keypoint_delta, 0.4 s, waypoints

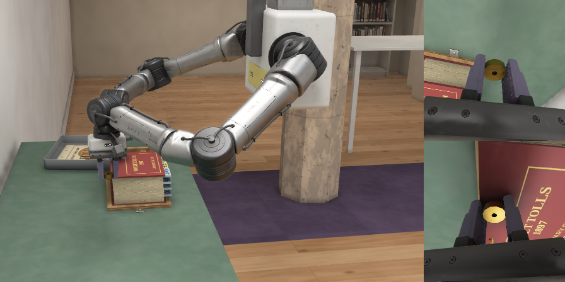R -290 601 1755, 0 100 0, 91 0 42, 27. L -267 555 1474, 0 100 0, -96 0 -27, 26. Base. Camera 1519, 1 30 95, 100 -2 0

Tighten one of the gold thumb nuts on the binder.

R500501500481500524519500476 L500500500524499507475499493 B500500500
